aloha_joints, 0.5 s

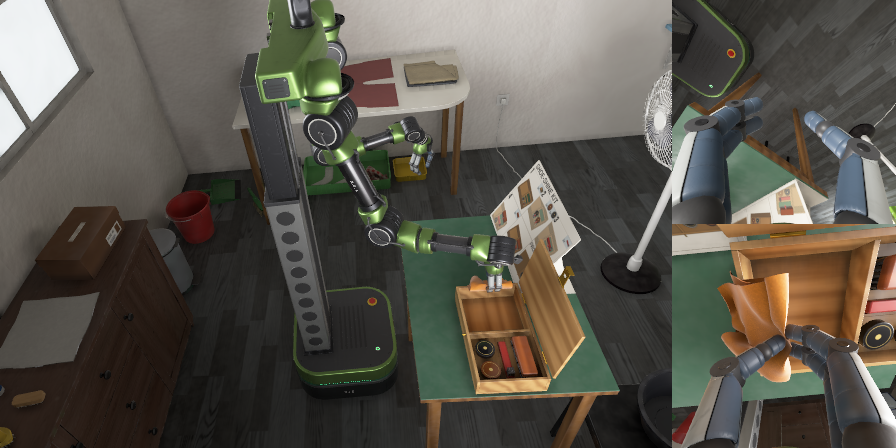R joints 24 15 80 37 -105 74, 530 -355 909, 4 -4 -100, -4 -100 4, 0, tips 0 -7 143, 12 8 145, -12 8 145. L joints 9 -14 112 -20 -63 -148, 422 308 911, 0 0 -100, 79 61 0, 46, tips 0 32 146, 12 -31 147, -12 -31 146. Torso joints 755. Base. Camera 128 -1340 2151, -5 74 -67, 99 -4 -11
[0.158, -0.250, 1.962, -0.348, -1.104, -2.584, 0.36, 0.000, 0.032, 0.146, 0.012, -0.031, 0.147, -0.012, -0.031, 0.146, 0.420, 0.260, 1.399, 0.644, -1.835, 1.290, 0.00, 0.000, -0.007, 0.143, 0.012, 0.008, 0.145, -0.012, 0.008, 0.145, 0.755, 0.000, 0.000, 0.000]

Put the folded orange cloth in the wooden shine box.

[0.158, -0.251, 1.963, -0.348, -1.104, -2.584, 0.36, 0.000, 0.032, 0.146, 0.012, -0.031, 0.146, -0.012, -0.031, 0.146, 0.456, 0.321, 1.201, 0.475, -1.723, 1.175, 0.00, 0.000, -0.003, 0.141, 0.012, 0.004, 0.143, -0.012, 0.004, 0.144, 0.755, 0.000, 0.000, -0.001]
